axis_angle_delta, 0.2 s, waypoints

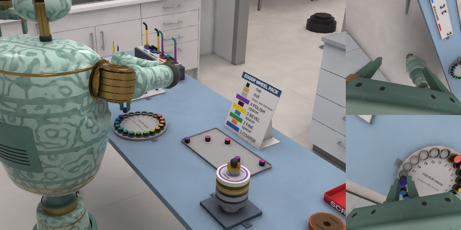R 472 -2 58, 0 0 -100, 17 -98 0, 19. L 394 483 336, 0 0 -100, 23 -97 0, 110. Base. Camera -941 -879 911, 80 37 -47, 42 -91 0

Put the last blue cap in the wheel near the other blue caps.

right position: 0.0 0.0 -0.2; rotation: 0.17 -0.49 0.86 0.1; gripper: 0.0
left position: 0.0 0.0 0.0
base: 0.0 0.0 0.0
